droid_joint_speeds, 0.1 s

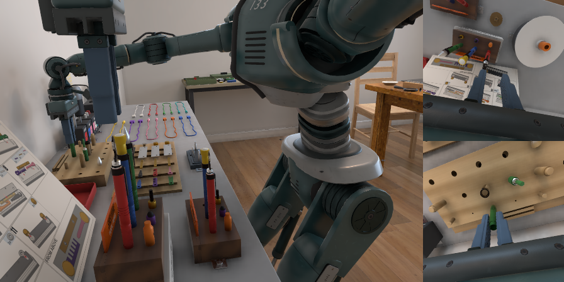R joints 83 30 -90 54 -93 84 -154, 607 -265 92, 0 -1 -100, 4 100 -1, 12. L joints 126 75 -106 112 -74 103 -142, 379 358 291, 2 -2 -100, 0 100 -2, 27. Torso joints 391. Base. Camera 320 699 354, -14 -94 -30, -99 16 -5

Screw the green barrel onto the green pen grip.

[0.18, 0.06, 0.03, 0.13, 0.04, 0.19, -0.30, 1.00, 0.00, 0.01, 0.00, 0.01, 0.00, 0.00, 0.00, 0.76, 0.001, 0.000, 0.000, 0.00]
